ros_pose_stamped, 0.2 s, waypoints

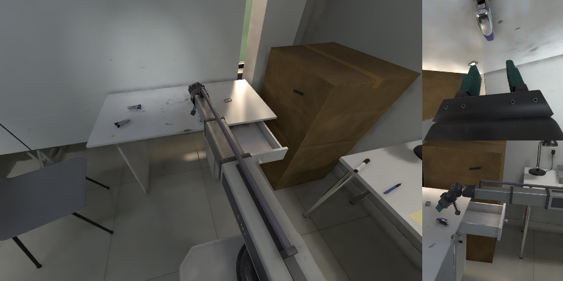R 907 9 872, 55 -24 -80, 41 91 1, 50. Camera 34 152 1431, 68 -16 -71, -22 -97 0
pose: {position: {x: 0.9067, y: 0.0086, z: 0.8723}, orientation: {x: 0.200, y: 0.927, z: -0.064, w: 0.310}}
gripper: {position: 0.0503}

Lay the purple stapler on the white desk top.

pose: {position: {x: 0.9069, y: 0.0086, z: 0.8749}, orientation: {x: 0.201, y: 0.928, z: -0.064, w: 0.308}}
